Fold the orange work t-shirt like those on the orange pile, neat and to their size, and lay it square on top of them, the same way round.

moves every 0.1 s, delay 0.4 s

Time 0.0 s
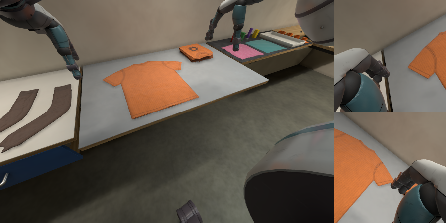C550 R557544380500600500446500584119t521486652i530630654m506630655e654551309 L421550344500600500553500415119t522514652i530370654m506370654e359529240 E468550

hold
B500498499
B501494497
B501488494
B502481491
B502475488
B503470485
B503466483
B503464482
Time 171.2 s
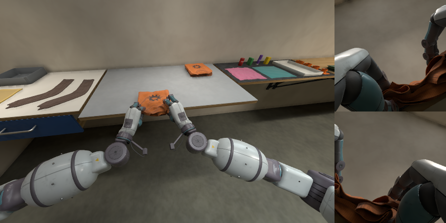C542 R500600370460536584484407532028t522534653i530581655m506584654e633612272 L467603365514541590494591460003t521455654i528432656m505433655e357598248 E492542

R501504499t499505500i500495500m500496500e501498500
R501505498t499506500i500494500m500495501e501499499
R501504498t500506500i500494500e501500498
R501505498t500506500i500494500m500495500e500502497
R501504499t500507499i500492499m500494499e500501498
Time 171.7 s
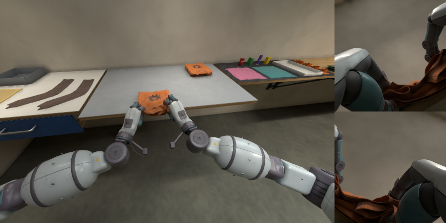C542 R500600370461541582482409537015t522540654i530574655m506578654e634610273 L467603365514541590494591460003t521455654i528432656m505433655e357598248 E492542

Rt500504499i500491499m500493500
Ri500496498m500494499
Rm500493499
Rm500493499
Ri500497499
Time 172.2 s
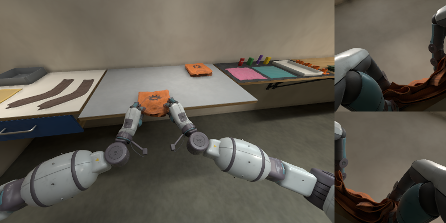C542 R501603369461541582482409537006t521544655i530569656m506572655e634610272 L467603365514541590494591460003t521455654i528432656m505433655e357598248 E492542

Rt501512497i500493498m500497498
Rt502522493i499487495m501494496
Rt503531488i499481492m501491494
Rt503532488i499480492
hold
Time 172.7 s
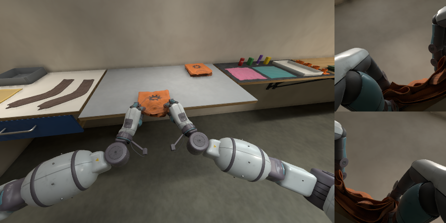C542 R501603369461541582482409537003t521543655i530568655m505566656e634610272 L467603365514541590494591460003t521455654i528432656m505433655e357598248 E492542

hold
R500498500 L500499500
R500496500499500500500 L500497501499500500500
R500493502497500499500 L499493502497500500500e497491505
R500491503496500498500 L499490502496500501500
R500486504495500497500 L499486503494500501500
R500483505494500497500 L499483505493500501500
R499479508492500496500 L499479508491500501500
R498478510491500495500e502471526 L498478510490500502500e495475516
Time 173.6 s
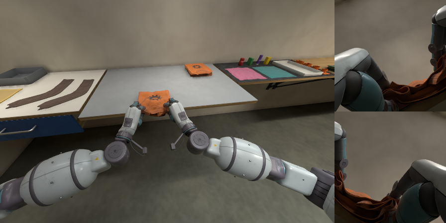C542 R501602369461542582482409538001t522545654i531568656m506566655e635609273 L467602365514542590494591458003t521455654i528432656m505433655e356596249 E492542

R498475513490500495500e501467529 L498475513489500502500e495470519
R499475515489500495500e500466528 L497474515489500502500e496468520
R498474517489500495500e498466528 L497474517489500501500
R498475519489500495500 L497475518488500502500
R497476520489499495500 L496476520488500502500
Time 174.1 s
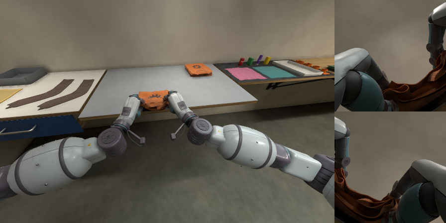C542 R500593373464554576477416549001t522545654i531568656m506566655e636599282 L467593368513554583492584447003t521455654i528432656m505433655e354588255 E492542

R497477521489499495500 L496476521488501502500
R497477521490500495500 L496478522488501501500
R497478522490500495500e489468524 L497478522489500501500e505467520
R497479523489500495500 L497479522489500502500
R498479524489500495500 L496479523489500502500
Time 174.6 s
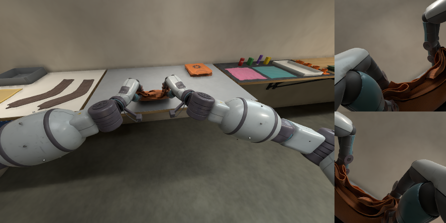C542 R499581381469570564470429563001t522545654i531568656m506565655e634583296 L465581377510570571489571431003t521455654i528432656m505433655e354572265 E492542

R497480523489499495500 L496479523488500502500m502510495
R496480523490499495500 L496480524488500502500
R497479524490500495500e481471520 L496479524489500501500
R497479523490500495500 L496479523489500501500
R497478523490500495500 L496479523489500502500e514472518
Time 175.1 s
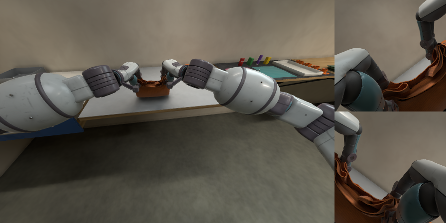C542 R498571393476583550464444575001t522545654i531568656m506565655e628567308 L463571388509583555486556418003t521455654i528432656m505433655e357556275 E492542

R496479522490500495500 L496478522489500502500
R497478521491500495500 L496478521490500502500
R497478520492500496500 L497478520492500501500
R497478517494500497500 L497478517493500501500
R498478514495500497500 L498478514495500501500
